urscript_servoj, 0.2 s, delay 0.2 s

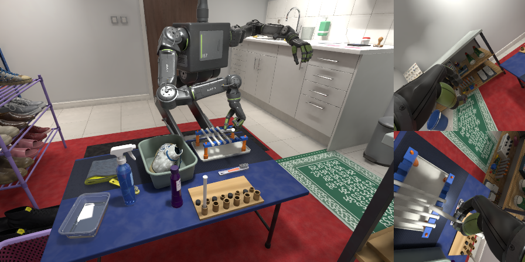R joints 41 30 -63 111 37 -98 5, 390 -133 185, -12 -54 -84, 54 67 -51, 7, tips 15 34 125, 24 57 125, 6 56 126, -10 42 57, -22 41 52. L joints 73 113 -74 121 119 -29 -28, 394 411 446, 36 -14 -92, -85 35 -39, 30, tips 15 -24 124, 21 -69 126, 4 -70 125, -13 -71 121, -27 -72 110. Torso joints 253. Base. Camera 980 -777 631, -70 54 -47, 61 79 0
servoj([0.7214, 0.5193, -1.0920, 1.9383, 0.6532, -1.7094, 0.0942]) # right
rq_move(236) # right
set_thumb([0.015, 0.034, 0.125]) # right
set_index([0.024, 0.057, 0.125]) # right
set_middle([0.006, 0.056, 0.126]) # right
set_ring([-0.010, 0.042, 0.057]) # right
set_little([-0.022, 0.041, 0.052]) # right
servoj([1.2683, 1.9672, -1.2957, 2.1115, 2.0745, -0.5020, -0.4819]) # left
rq_move(174) # left
set_thumb([0.015, -0.024, 0.124]) # left
set_index([0.021, -0.069, 0.126]) # left
set_middle([0.004, -0.070, 0.125]) # left
set_ring([-0.013, -0.071, 0.121]) # left
set_little([-0.027, -0.072, 0.110]) # left
set_torso([0.253])
set_base([0.000, 0.000, 0.0000])

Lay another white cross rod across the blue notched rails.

servoj([0.6444, 0.3792, -1.0688, 1.8301, 0.8522, -1.6812, 0.0686]) # right
rq_move(255) # right
set_thumb([0.015, 0.043, 0.123]) # right
set_index([0.023, 0.054, 0.125]) # right
set_middle([0.006, 0.050, 0.123]) # right
set_little([-0.021, 0.041, 0.052]) # right
servoj([1.2678, 1.9675, -1.2952, 2.1124, 2.0738, -0.5016, -0.4807]) # left
set_index([0.021, -0.070, 0.126]) # left
set_middle([0.004, -0.070, 0.126]) # left
